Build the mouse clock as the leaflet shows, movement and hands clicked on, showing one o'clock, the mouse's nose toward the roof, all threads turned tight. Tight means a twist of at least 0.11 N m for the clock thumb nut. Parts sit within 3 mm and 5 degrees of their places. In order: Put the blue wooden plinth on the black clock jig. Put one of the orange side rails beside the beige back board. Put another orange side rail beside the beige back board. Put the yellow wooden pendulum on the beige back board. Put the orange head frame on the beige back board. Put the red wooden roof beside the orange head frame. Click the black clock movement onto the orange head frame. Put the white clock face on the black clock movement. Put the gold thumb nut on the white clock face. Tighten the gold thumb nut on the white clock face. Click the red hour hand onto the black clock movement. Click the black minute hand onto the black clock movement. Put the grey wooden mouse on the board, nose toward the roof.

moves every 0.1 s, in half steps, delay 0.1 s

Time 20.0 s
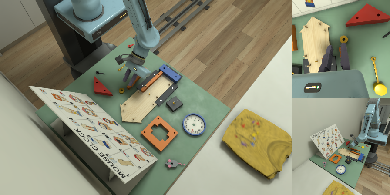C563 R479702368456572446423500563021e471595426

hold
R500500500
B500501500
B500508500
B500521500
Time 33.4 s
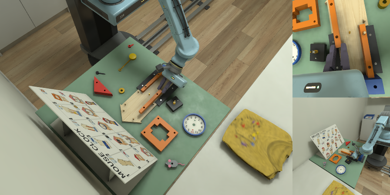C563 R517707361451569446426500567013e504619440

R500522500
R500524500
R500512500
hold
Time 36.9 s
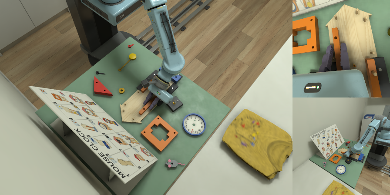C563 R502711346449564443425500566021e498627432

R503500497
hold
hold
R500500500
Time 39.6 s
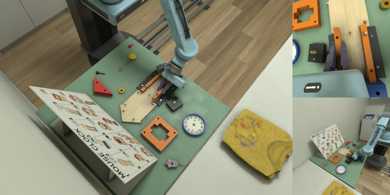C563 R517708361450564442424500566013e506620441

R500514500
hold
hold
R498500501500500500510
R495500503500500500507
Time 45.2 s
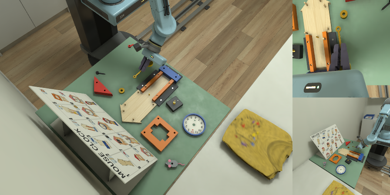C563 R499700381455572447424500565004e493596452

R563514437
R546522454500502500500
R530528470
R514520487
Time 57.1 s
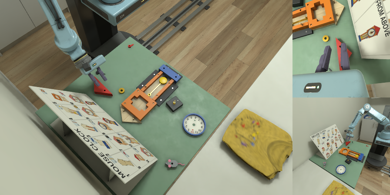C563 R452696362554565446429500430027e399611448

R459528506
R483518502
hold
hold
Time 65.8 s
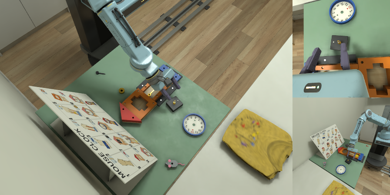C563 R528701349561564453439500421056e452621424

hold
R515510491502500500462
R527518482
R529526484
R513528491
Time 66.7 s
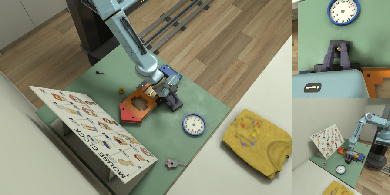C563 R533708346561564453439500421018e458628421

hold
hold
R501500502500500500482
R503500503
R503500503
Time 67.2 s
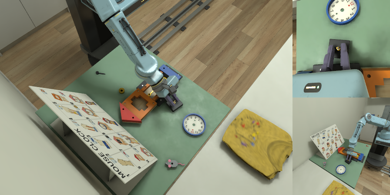C563 R533709346561564453439500421018e457628421

R503500503
hold
hold
hold
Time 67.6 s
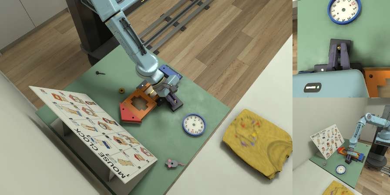C563 R534709347561564453439500421008e457628421

R492472500
R480446499500496500500
R449440500500492500500
R420458499500488500500
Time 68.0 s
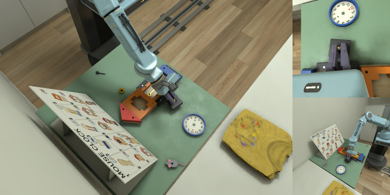C563 R531703347561564454440500420008e457623423

R400470496500484500500
R398482495500484500500
R400496496500484500500e429504505
R408506496500484500500e435514503
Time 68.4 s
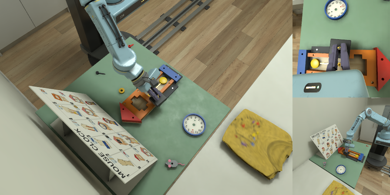C563 R512696346566564460448500414008e444617426

R431518497502488500500e453518499
R459524498
R482518500500498500500
hold
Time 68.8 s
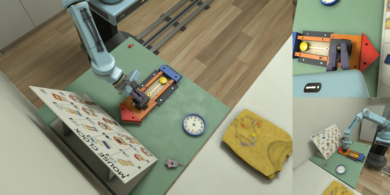C563 R497699345569564466456500410008e434620426

R500502500
hold
hold
hold
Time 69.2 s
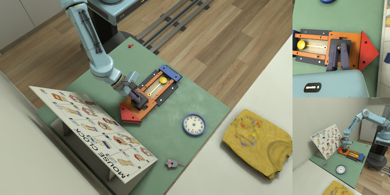C563 R497700345569564466456500410008e433621426

hold
R498510500500500498500
R498520500
R498524500500500498500
R498520500
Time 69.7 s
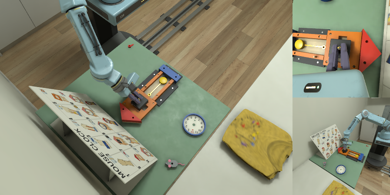C563 R496703345570563466456501410008e432623425

R498522500
R500522500
R500514500
hold
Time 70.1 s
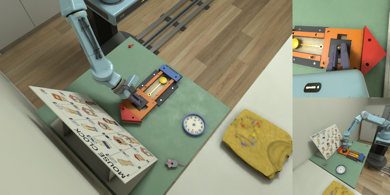C563 R496706345570563466456501410008e431626424

R498508500502500500500
hold
hold
R498518500
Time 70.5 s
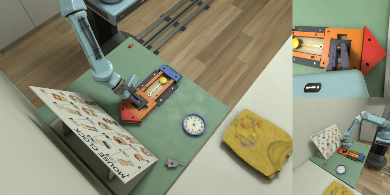C563 R496706345570563467456502410008e431627423

R499528498
R499528498
R499526498
hold
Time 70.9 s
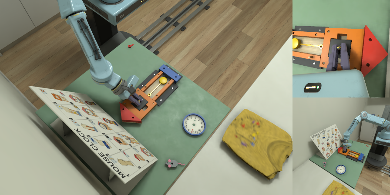C563 R496707346571562467456502410008e431628423

hold
R499508498
R499494498
R499492498
R499490498
hold
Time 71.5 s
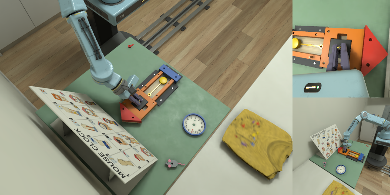C563 R496706346570563467456502410008e432626424

hold
hold
R497500497
R497502497
R499502498
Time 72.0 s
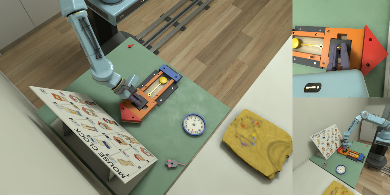C563 R496706346570563467456502410008e432626424

hold
hold
R497498495498502501510
R496498493498502501507
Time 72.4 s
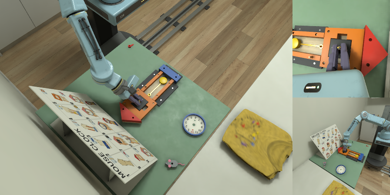C563 R496707346570563467456502410008e432627423

R497498495500500500500
hold
hold
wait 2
R500478500
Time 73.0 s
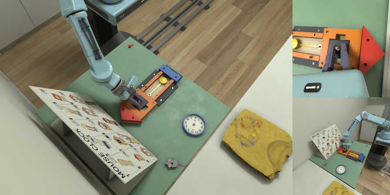C563 R496706345570563467456502410015e432627423

R504454499500502500500
R525450492500516500500
R550464481500534500500
R570480474498546501500
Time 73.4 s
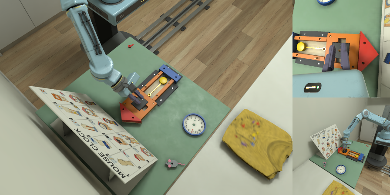C563 R498699344568563463451502413015e435621425

R579492472498554501500
R579504470500556500500
R579508470500556500500
R575510471500554502500e632508506
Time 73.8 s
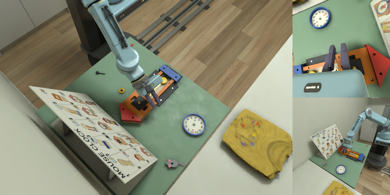C563 R514697338550564441423501437015e451618425

R573510473500552502500e635520511
R575512473498552500500e619540509
R568518476500550500500
R558522481500542502500
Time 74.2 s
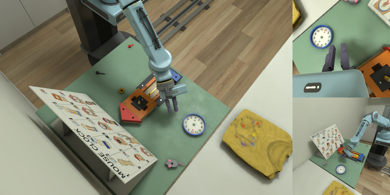C563 R530700332523564427404501471015e478623426

R540526489500528502500
R520520493500516500500
R507508498
hold
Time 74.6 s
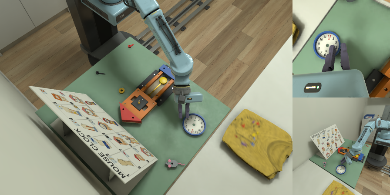C563 R539704329505565424400500493015e491634426

hold
hold
R501512488
R503524478
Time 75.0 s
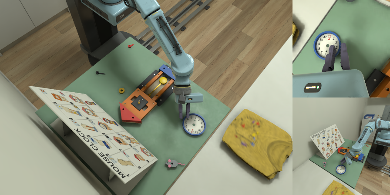C563 R539704329505564424400500493015e492635426

R504534476500502500500
R505530481
R503526488
R501520496
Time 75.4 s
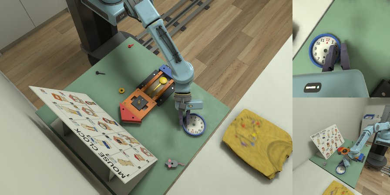C563 R540711324504564424400500494015e493644424

hold
R502504500
hold
hold
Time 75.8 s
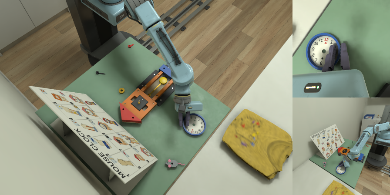C563 R540713324504564424400500494015e494647424

R502500500500500500485
R504500499
hold
R502500500
hold
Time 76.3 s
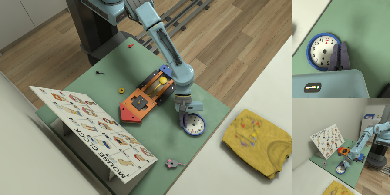C563 R541713324504564424400500494005e494648424

R502498500
hold
hold
R491476504500502500500
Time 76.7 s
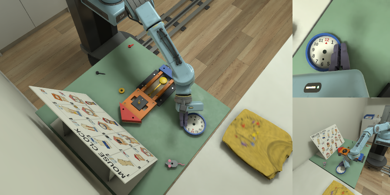C563 R541713324504564424400500494004e494648424

R477452511500506500500
R449446524500512500500
R423460537500518502500e469404517
R407466543498520501500
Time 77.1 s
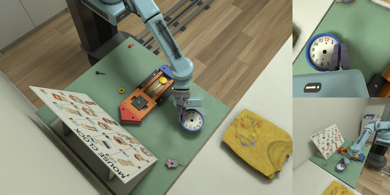C563 R535705326501564423400500499004e492636426

R403474544500522500500
R405482544500524500500
R400484545500524502500
R403486544500522502500e470446521
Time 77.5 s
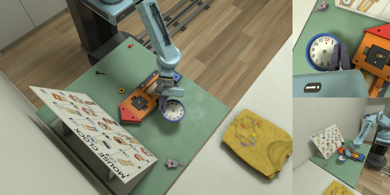C563 R515699336489563423401500515004e485618431

R400488545500524502500e466452520
R405494544500524500500
R416500541500520500500
R432506533500516502500
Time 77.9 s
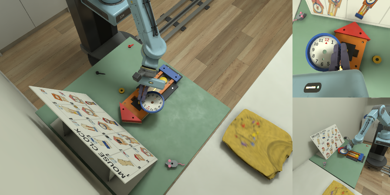C563 R495696345476563426405499531004e479607436

R455510522500512502500
R479508509
hold
hold
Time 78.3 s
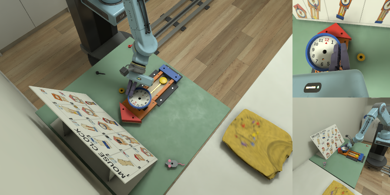C563 R484698351469562428408498539004e477604437

R500500500
hold
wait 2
R500508498504502501500
R499518498505504503500
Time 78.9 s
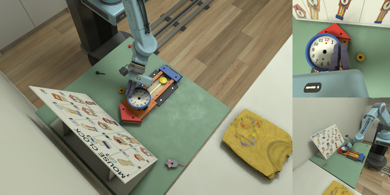C563 R484698351468563429408498539004e477604437

R499522498
R500522500
R502522500
R502524500
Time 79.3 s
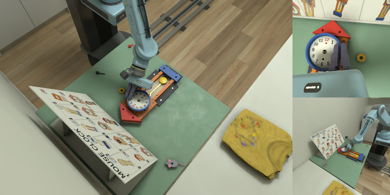C563 R484702350466564431409496540004e478607435

R500522500
R500520500
R500512500
hold
